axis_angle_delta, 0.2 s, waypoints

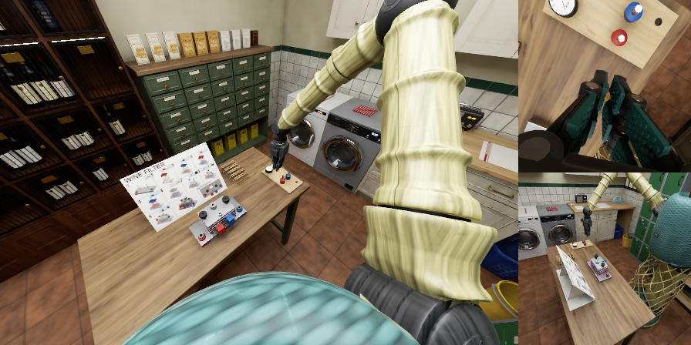R 717 -384 195, 0 0 -100, -85 -53 0, 7. Base. Camera 126 -32 812, 66 -27 -70, -38 -92 0

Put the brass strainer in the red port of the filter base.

position: -0.1 5.3 3.0; rotation: 0.35 0.34 -0.87 1.4; gripper: 0.0
base: 0.0 0.0 0.0
